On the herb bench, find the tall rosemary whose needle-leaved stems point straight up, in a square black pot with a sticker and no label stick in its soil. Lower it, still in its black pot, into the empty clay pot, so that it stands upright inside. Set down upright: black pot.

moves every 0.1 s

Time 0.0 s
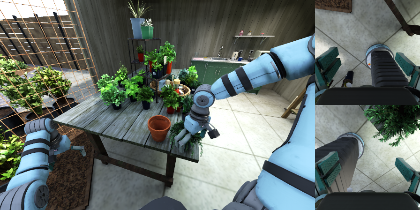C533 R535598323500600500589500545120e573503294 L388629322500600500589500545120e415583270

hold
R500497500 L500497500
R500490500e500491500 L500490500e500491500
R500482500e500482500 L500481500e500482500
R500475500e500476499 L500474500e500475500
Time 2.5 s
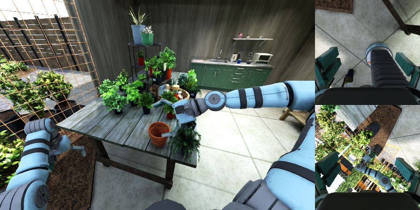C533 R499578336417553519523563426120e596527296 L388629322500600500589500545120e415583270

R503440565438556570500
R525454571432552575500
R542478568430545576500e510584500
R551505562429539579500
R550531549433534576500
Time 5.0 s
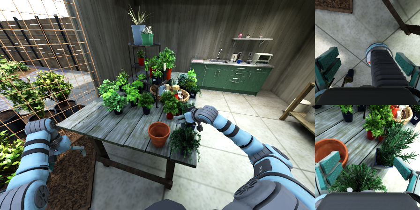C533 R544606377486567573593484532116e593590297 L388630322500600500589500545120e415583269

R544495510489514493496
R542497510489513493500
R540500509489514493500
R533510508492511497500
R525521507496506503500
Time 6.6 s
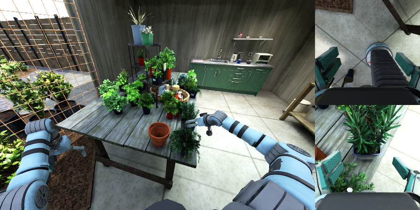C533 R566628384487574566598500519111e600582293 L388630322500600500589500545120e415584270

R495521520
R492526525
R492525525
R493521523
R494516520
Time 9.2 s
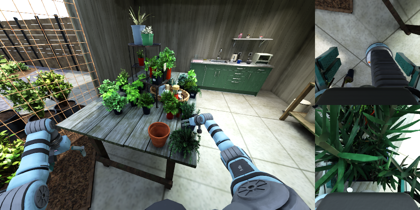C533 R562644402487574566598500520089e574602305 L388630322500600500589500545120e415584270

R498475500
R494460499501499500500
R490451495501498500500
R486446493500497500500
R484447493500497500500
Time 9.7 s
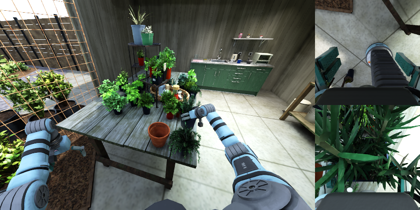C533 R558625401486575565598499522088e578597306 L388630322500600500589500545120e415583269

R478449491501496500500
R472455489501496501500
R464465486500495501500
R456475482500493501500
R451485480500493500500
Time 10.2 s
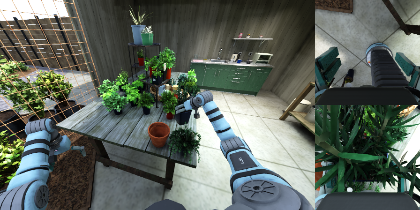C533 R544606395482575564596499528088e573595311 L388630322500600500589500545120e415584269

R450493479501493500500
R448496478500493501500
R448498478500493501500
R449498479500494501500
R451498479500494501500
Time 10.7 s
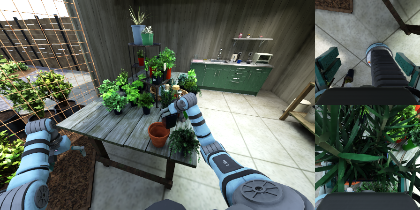C533 R516604384475574562592499539088e553603312 L388630322500600500589500545120e415584269

R459497482500495501500
R469497486500496501500
R483498492500497501500
hold
hold
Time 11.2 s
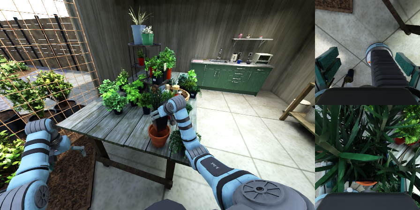C533 R503604379471574560590499544088e541606311 L389630322500600500589500545120e416584269

R501498499
R500500499
R500512498500500501500
R500526498
R500534498
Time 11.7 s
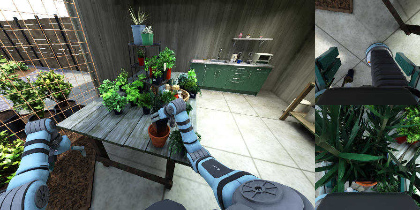C533 R503608379471574560590500544088e542609308 L388630322500600500589500545120e415584269

R501537498
R501534498
R501530498
R500524498
R500521498
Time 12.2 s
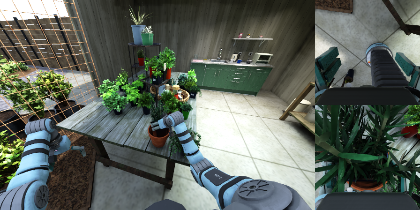C533 R503627379470574560590500544088e544616300 L388630322500600500589500545120e415584269

R500513498
hold
R501499499
hold
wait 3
R501498498
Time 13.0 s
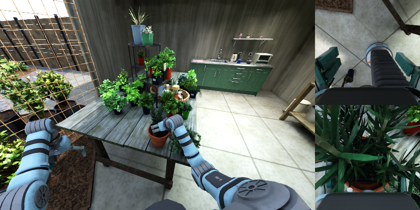C533 R503631379470574560590500544088e545618298 L388630322500600500589500545120e415584269

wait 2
R500498499
hold
R500499499
R500502498
R500504497
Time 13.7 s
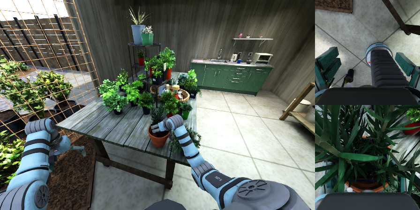C533 R503631378470574560590500544088e545618298 L388630322500600500589500545120e415584269

R500504497
R500504498
R501504499
R501505499
R501504499
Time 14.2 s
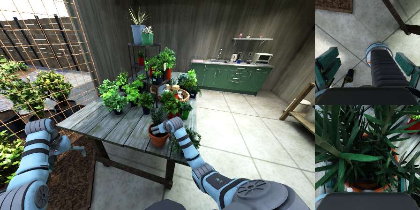C533 R503634378470574560590500544088e546619297 L388630322500600500589500545120e415584269

R500499499
hold
hold
R501498500500500500506
hold
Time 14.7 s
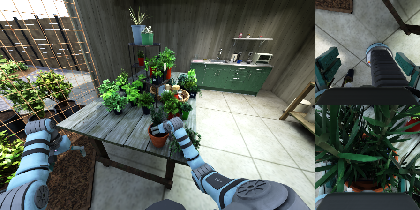C533 R503634378470574560590500544090e545619297 L388630322500600500589500545120e415584269

hold
R500499499501499500512
hold
hold
hold
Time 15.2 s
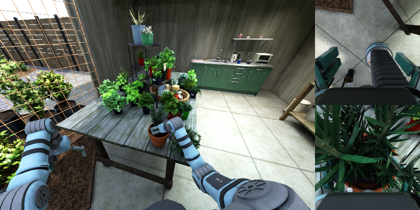C533 R503633378470574560589500545102e546619297 L388630322500600500589500545120e415584270

hold
hold
hold
hold
R500501501
hold
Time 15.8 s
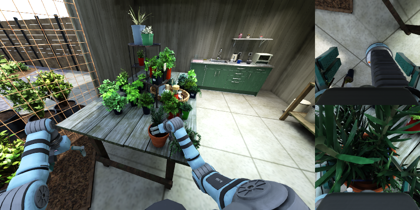C533 R503634378470574560589500545102e546619297 L388630322500600500589500545120e415584270

hold
hold
R506490489500500500503
R511480478500500500506
R515472470
R517470468
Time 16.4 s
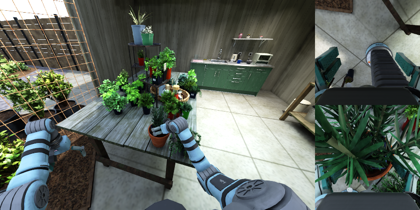C533 R507626370470573561589500545108e552619295 L388630322500600500589500545120e416583269

R518470467499500500503
R517470468499500500504
R514475474
R511480479
R506489489
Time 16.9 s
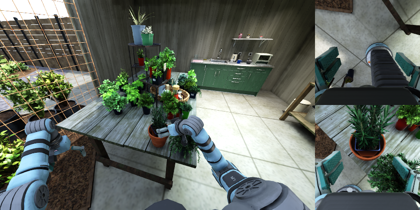C533 R514612355470573561590500544112e566614297 L388630322500600500589500545120e415584270

R502496496
hold
hold
hold
hold
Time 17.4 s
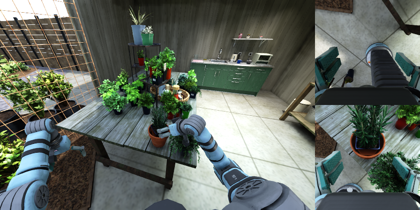C533 R515611354470574560590500544112e567612298 L388630322500600500589500545120e415584269

hold
hold
hold
hold
hold
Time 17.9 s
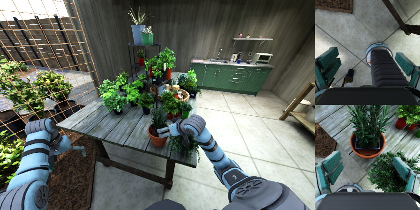C533 R515611354470574560590500544112e567612298 L388630322500600500589500545120e415584269

done
